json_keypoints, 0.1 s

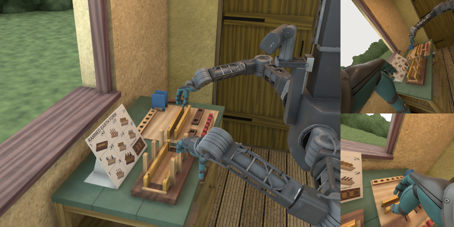R 574 -447 264, 21 11 -97, 57 -82 3, 28, tips 15 25 125, 24 68 125, 6 68 125, -10 40 66. L 469 328 433, 13 -23 -96, -48 84 -26, 96, tips 15 12 123, 21 -106 124, 4 -106 125, -13 -107 122. Base. Camera 438 1277 1104, 10 -88 -46, -99 -11 0
{"right": {"points": [548.7, -459.6, 380.9, 560.8, -427.0, 263.7, 588.0, -466.1, 265.3], "thumb": [15.4, 25.3, 124.5], "index": [23.9, 68.1, 125.4], "middle": [6.4, 67.9, 125.2], "ring": [-9.8, 39.9, 66.1]}, "left": {"points": [453.5, 355.5, 548.6, 441.5, 376.9, 417.6, 497.3, 279.8, 448.0], "thumb": [15.1, 12.0, 123.1], "index": [21.1, -105.7, 124.2], "middle": [4.0, -106.3, 125.3], "ring": [-12.5, -106.8, 121.6]}, "base": [0.0, 0.0, 0.000]}

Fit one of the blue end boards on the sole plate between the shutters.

{"right": {"points": [546.7, -512.7, 378.7, 564.6, -481.8, 261.7, 585.3, -524.7, 263.3], "thumb": [15.5, 25.4, 124.5], "index": [23.9, 68.4, 125.6], "middle": [6.3, 68.1, 125.2], "ring": [-9.8, 39.9, 66.2]}, "left": {"points": [453.8, 355.6, 548.8, 441.8, 376.9, 417.8, 497.5, 279.8, 448.2]}, "base": [0.2, 0.0, 0.000]}
